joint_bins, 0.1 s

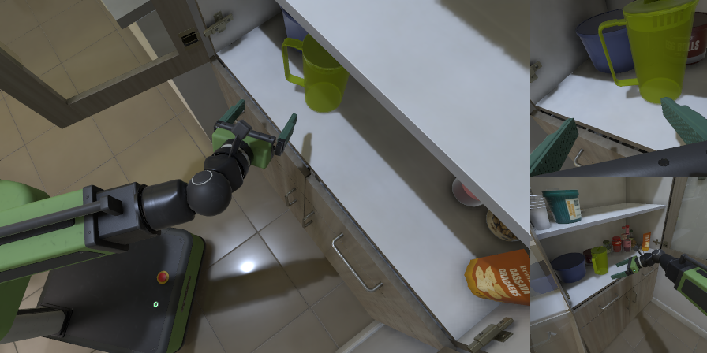R joints -24 43 57 -60 -72, 608 447 897, 16 87 -47, 98 -19 0, 110. Torso joints 518. Camera 730 113 1492, -16 30 -94, 98 17 -11

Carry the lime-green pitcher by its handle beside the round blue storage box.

done
